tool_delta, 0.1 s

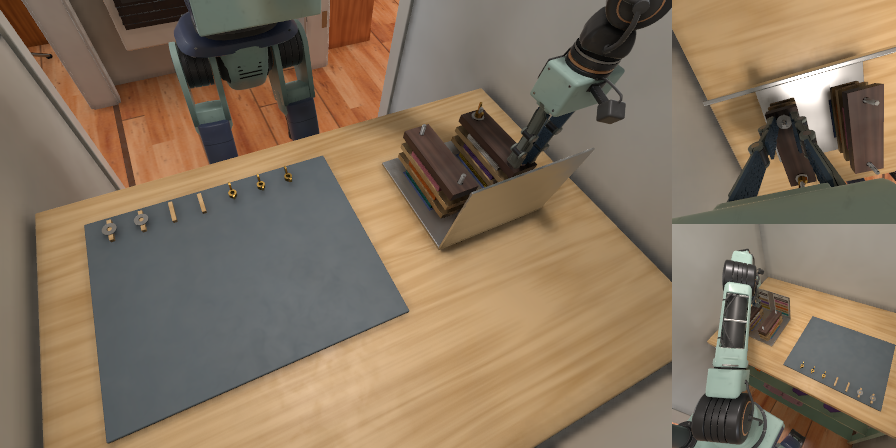R 374 483 469, 0 100 0, -91 0 -41, 24. Base. Camera 605, 4 84 53, 100 -5 0

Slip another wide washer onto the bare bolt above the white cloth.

R500501500500500500515 B500500500
